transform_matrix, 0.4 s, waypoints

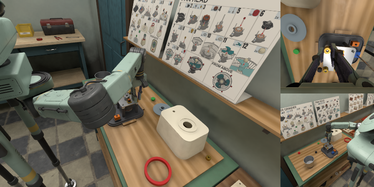R 657 -37 137, 0 0 -100, -100 -8 0, 20. Base. Camera 365 -591 615, 40 71 -58, 88 -47 3
matrix: 0.078 -0.997 0.004 0.657 -0.997 -0.078 0.003 -0.037 -0.003 -0.005 -1.000 0.137; gripper: 0.020
base: 0.000 0.000 0.000

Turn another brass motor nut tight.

matrix: 0.084 -0.996 0.004 0.657 -0.996 -0.084 0.003 -0.038 -0.002 -0.004 -1.000 0.138; gripper: 0.032
